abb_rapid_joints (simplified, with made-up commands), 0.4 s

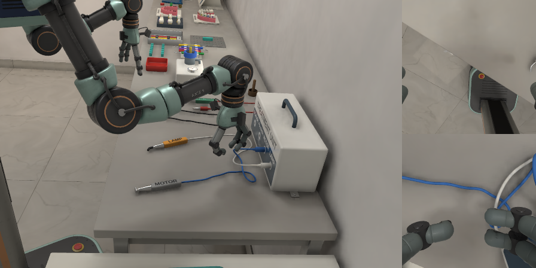R joints 12 19 90 15 -101 -8, 481 -370 88, 1 -8 -100, 99 13 0, 28, tips 0 -23 130, 12 22 130, -12 22 131. L joints 11 -1 103 -1 -113 90, 463 233 129, 0 0 -100, 0 -100 0, 126, tips 0 75 145, 12 -74 147, -12 -74 147. Torso joints 886. Base. Camera -82 -992 655, 51 68 -53, 83 -55 8
T_ROB_R: MoveAbsJ [11.8,19.1,90.4,14.7,-101.3,-8.0], v10, fine, tool0;
T_ROB_R: g_MoveTo 28.2;
T_ROB_R: Set_thumb [0.0,-23.1,129.7];
T_ROB_R: Set_index [11.5,22.3,130.4];
T_ROB_R: Set_middle [-11.5,22.1,130.6];
T_ROB_L: MoveAbsJ [10.7,-0.9,102.8,-1.0,-113.4,89.8], v10, fine, tool0;
T_ROB_L: g_MoveTo 126.1;
T_ROB_L: Set_thumb [0.0,75.1,145.4];
T_ROB_L: Set_index [11.5,-74.1,146.5];
T_ROB_L: Set_middle [-11.5,-74.1,146.5];
Set_torso [886.0];
Set_base [0.0,0.0,0.0];

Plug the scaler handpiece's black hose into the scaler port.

T_ROB_R: MoveAbsJ [10.2,16.2,92.3,12.2,-104.1,25.3], v80, fine, tool0;
T_ROB_R: g_MoveTo 28.1;
T_ROB_R: Set_thumb [0.0,-23.0,129.7];
T_ROB_R: Set_index [11.5,22.1,130.3];
T_ROB_R: Set_middle [-11.5,22.6,130.5];
Set_base [-0.1,0.1,0.0];
